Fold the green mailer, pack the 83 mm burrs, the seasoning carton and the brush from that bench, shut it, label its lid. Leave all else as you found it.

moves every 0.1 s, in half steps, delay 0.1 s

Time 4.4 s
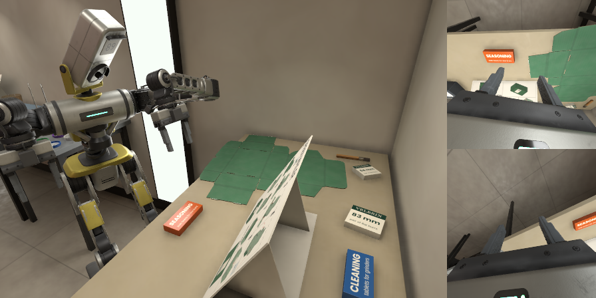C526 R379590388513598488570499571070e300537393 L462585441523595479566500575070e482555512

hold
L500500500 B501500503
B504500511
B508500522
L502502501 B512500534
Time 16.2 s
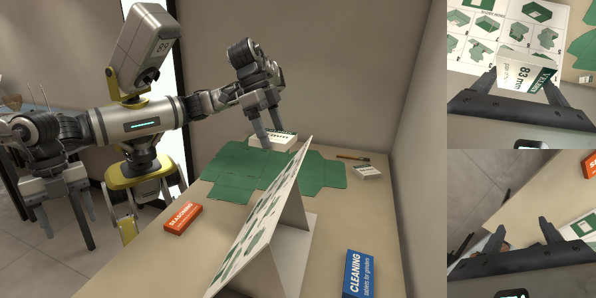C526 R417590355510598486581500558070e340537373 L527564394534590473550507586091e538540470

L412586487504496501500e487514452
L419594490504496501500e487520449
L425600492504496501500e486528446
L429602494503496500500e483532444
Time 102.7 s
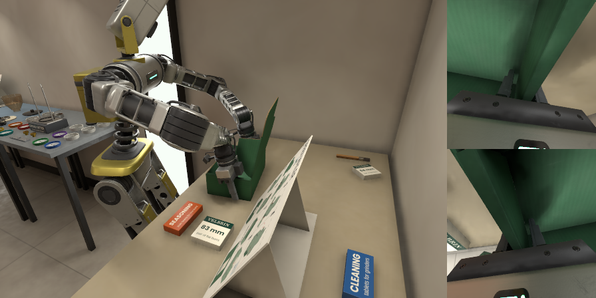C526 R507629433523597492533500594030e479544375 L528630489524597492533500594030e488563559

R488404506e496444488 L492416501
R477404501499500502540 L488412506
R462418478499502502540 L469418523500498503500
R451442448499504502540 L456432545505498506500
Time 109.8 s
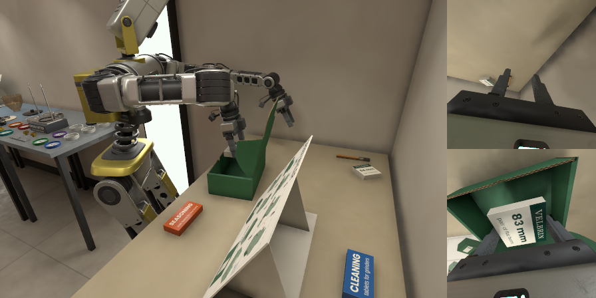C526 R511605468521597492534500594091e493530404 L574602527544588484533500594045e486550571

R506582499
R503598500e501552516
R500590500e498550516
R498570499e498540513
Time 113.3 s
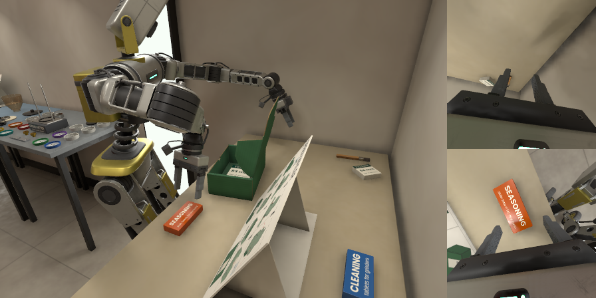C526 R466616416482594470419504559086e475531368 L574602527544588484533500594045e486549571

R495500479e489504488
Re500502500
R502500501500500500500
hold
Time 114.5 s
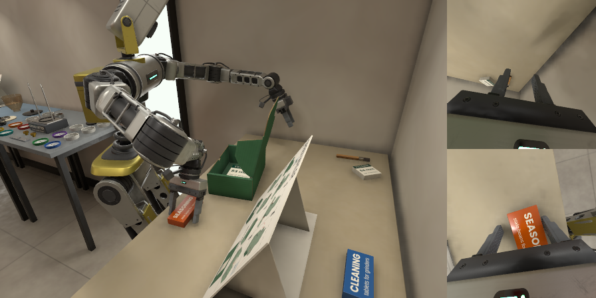C526 R463631407482591463411500545081e468546364 L574602527544588484533500594045e487549571

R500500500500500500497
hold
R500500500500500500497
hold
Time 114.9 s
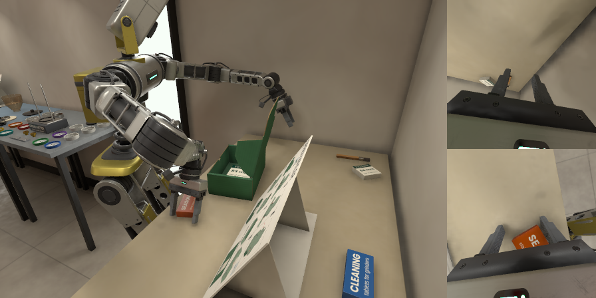C526 R463631407481591463411500545075e468546364 L574602527544588484533500594045e487549571

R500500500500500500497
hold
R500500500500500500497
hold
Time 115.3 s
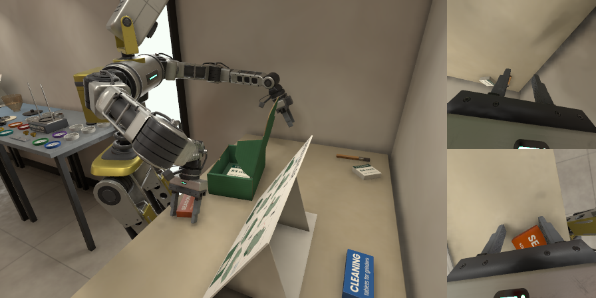C526 R463631407481591463411500545069e468546364 L574602527544588484533500594045e486549571

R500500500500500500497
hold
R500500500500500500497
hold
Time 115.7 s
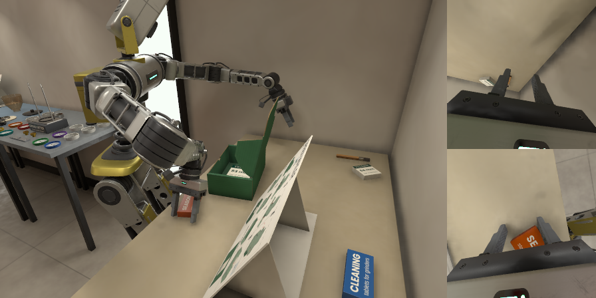C526 R463631407481591463411500545063e468546364 L574602527544588484533500594045e486549571

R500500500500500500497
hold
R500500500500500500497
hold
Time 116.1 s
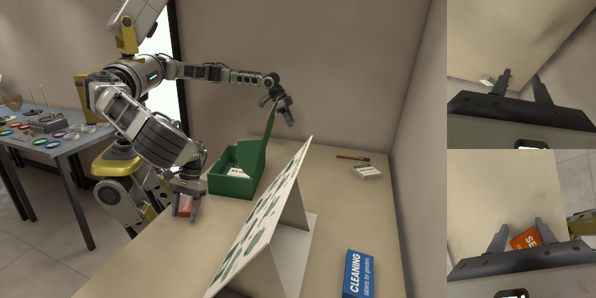C526 R463631407481591463411500545057e468546364 L574602527544588484533500594045e486549571

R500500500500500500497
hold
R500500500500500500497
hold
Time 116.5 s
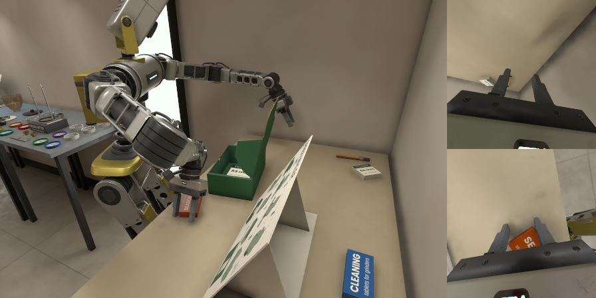C526 R463631407481591463411500545051e468546364 L574602527544588484533500594045e486549571

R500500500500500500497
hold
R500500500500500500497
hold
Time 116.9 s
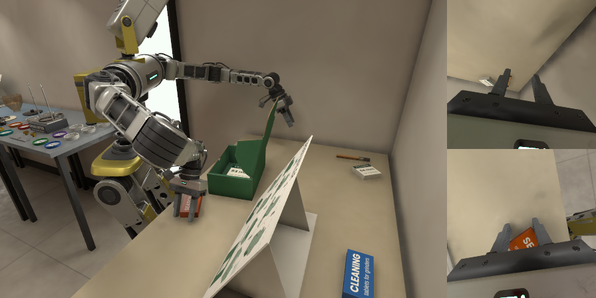C526 R463631407481591463411500545045e468546364 L574602527544588484533500594045e487549571

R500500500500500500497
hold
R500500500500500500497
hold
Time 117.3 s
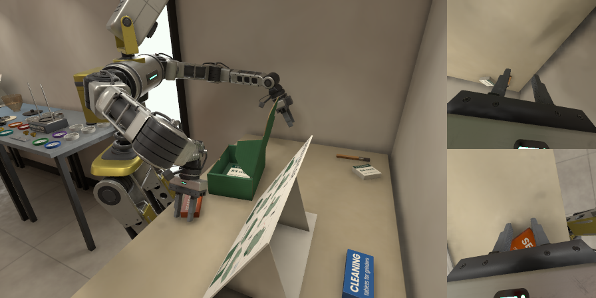C526 R463631407481591463411500545039e468546364 L574602527544588484533500594045e487549571

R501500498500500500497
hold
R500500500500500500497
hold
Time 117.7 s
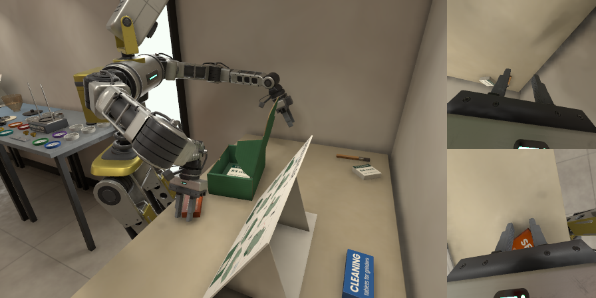C526 R463631407481591463411500545033e468546364 L574602527544588484533500594045e487549571

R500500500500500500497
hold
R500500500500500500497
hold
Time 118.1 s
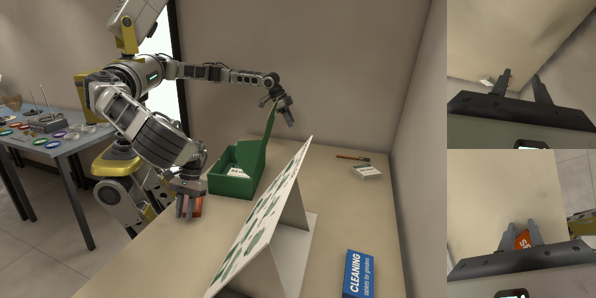C526 R463631407481591463411500545027e468546364 L574602527544588484533500594045e487549571

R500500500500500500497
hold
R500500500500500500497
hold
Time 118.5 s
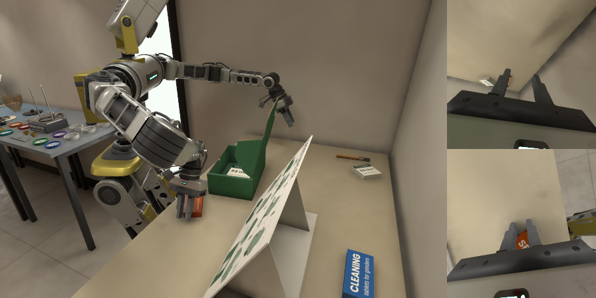C526 R463631407481591463411500545021e468546364 L574602527544588484533500594045e486549571

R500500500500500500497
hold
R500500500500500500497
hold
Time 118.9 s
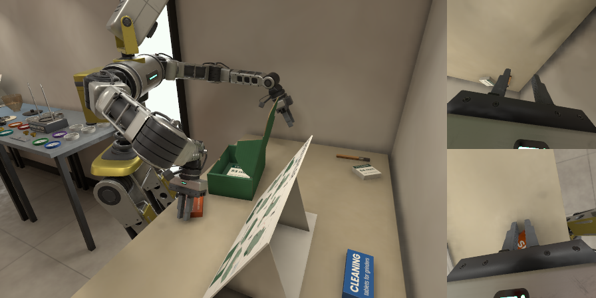C526 R463631407481591463411500545015e468546364 L574602527544588484533500594045e486549571

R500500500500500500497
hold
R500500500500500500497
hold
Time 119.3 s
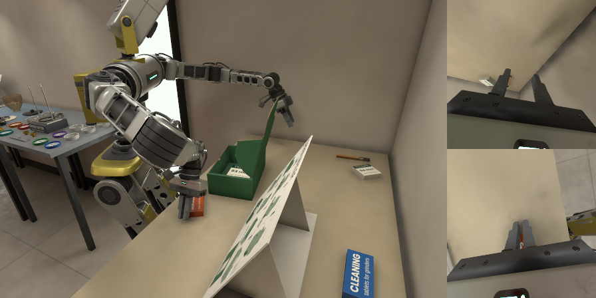C526 R463631407481591463411500545008e468546364 L574602527544588484533500594045e486549571

hold
hold
R506462509508494499540
R511430520517484497540
R514442532525472493540
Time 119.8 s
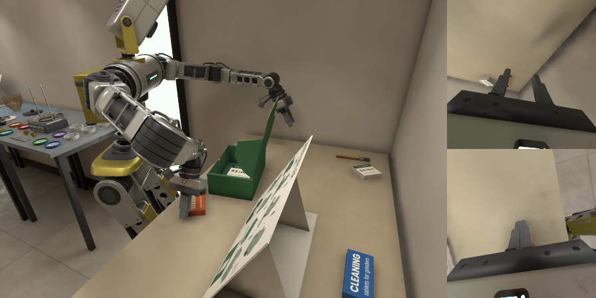C526 R464628407482592465410499544000e467544362 L574602527544588484533500594045e486549571

R517470541532464493540
R519484545536460494540
R519488545536460494517
R518488547537460492500
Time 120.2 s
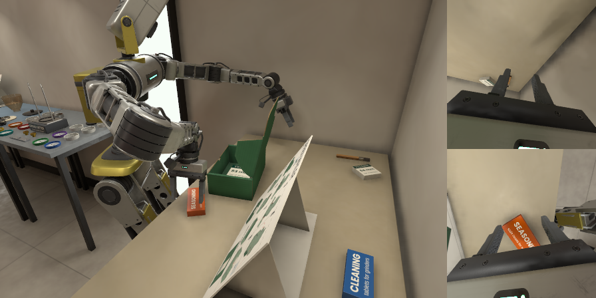C526 R467619416493599484402496519080e462539358 L574602527544588484533500594045e486549571

R516488543535464493500
R510492527521478495500
hold
hold
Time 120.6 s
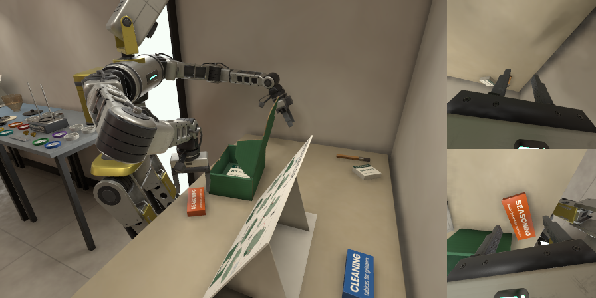C526 R471616424499600506400500493086e457538354 L574602527544588484533500594045e486549571

hold
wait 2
R498502499
hold
hold
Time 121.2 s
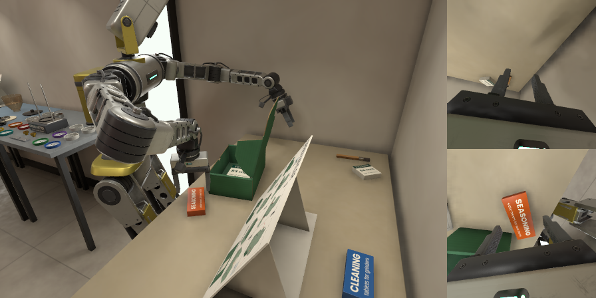C526 R471617424499600507400500493086e457538354 L574602527544588484533500594045e486549571

hold
R502536504500496500500e516510509
R504570505500494500497e525528517
R503570502500496500500e518532515
R500552500500498500497e512524511
